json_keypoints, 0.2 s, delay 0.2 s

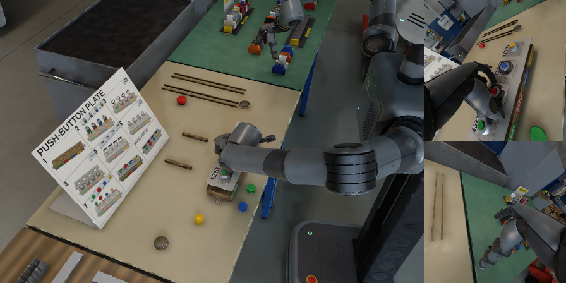R 441 -430 152, 0 0 -100, 58 -82 0, 96, tips 17 -13 122, 29 106 123, 6 107 125, -18 107 121. L 523 101 65, 0 0 -100, -56 83 0, 24, tips 17 -18 108, 26 -74 109, 6 -43 74, -13 -40 66. Base. Camera 455 949 991, 10 -70 -71, -99 -14 0
{"right": {"points": [441.1, -430.2, 272.3, 407.8, -383.0, 152.1, 474.9, -477.6, 152.4], "thumb": [16.9, -12.7, 121.9], "index": [29.1, 106.0, 123.5], "middle": [5.6, 107.0, 124.6], "ring": [-18.0, 106.8, 121.1]}, "left": {"points": [522.7, 100.9, 185.1, 510.5, 119.4, 65.1, 535.3, 82.7, 65.1], "thumb": [17.5, -17.8, 107.7], "index": [26.5, -74.1, 109.1], "middle": [5.6, -43.2, 74.5], "ring": [-13.1, -40.3, 66.2]}, "base": [0.0, 0.0, 0.000]}

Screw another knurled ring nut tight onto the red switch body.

{"right": {"points": [441.1, -429.9, 272.4, 407.9, -382.8, 152.2, 474.9, -477.4, 152.5]}, "left": {"points": [522.1, 100.0, 184.3, 516.9, 112.0, 64.3, 527.6, 88.1, 64.3], "thumb": [17.3, -24.8, 106.8], "index": [25.2, -65.3, 107.3], "middle": [5.6, -43.2, 73.5], "ring": [-13.1, -40.3, 65.2]}, "base": [0.1, 0.0, 0.000]}
